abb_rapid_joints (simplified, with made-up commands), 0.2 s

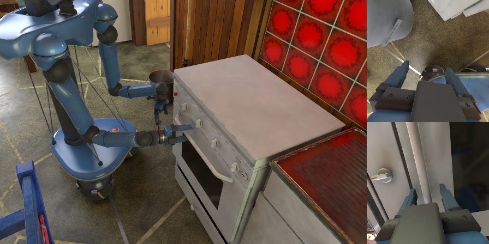R joints 2 11 101 62 -45 34, 672 -101 653, 81 59 -5, -4 -4 -100, 60. L joints 3 -6 115 0 -110 -15, 393 232 416, 0 0 -100, -21 -98 0, 94. Torso joints 269. Camera 923 -1061 1564, -21 73 -65, 95 31 4
T_ROB_R: MoveAbsJ [2.3,10.5,101.0,61.6,-44.7,34.5], v10, fine, tool0;
T_ROB_R: g_MoveTo 60.0;
T_ROB_L: MoveAbsJ [2.9,-5.5,115.1,-0.1,-109.5,-15.0], v10, fine, tool0;
T_ROB_L: g_MoveTo 94.0;
Set_torso [268.8];

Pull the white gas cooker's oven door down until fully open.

T_ROB_R: MoveAbsJ [2.3,11.7,104.1,58.1,-46.8,39.5], v80, fine, tool0;
T_ROB_L: MoveAbsJ [2.9,-5.4,115.7,-0.1,-110.3,-15.0], v150, fine, tool0;
Set_torso [244.2];
